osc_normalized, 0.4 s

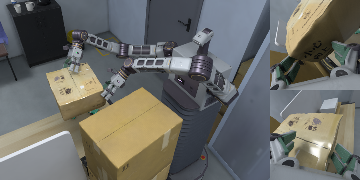R 757 -360 559, 59 48 -65, 12 -85 -52, 112. L 646 -132 507, 79 -3 -61, -36 -83 -42, 107. Camera 1049 777 1468, -41 -60 -68, -84 54 3

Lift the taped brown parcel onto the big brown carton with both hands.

[-0.090, 0.202, 0.525, 0.000, -0.026, 0.077, -1.00, -0.143, 0.169, 0.514, 0.005, -0.020, 0.080, -0.79]
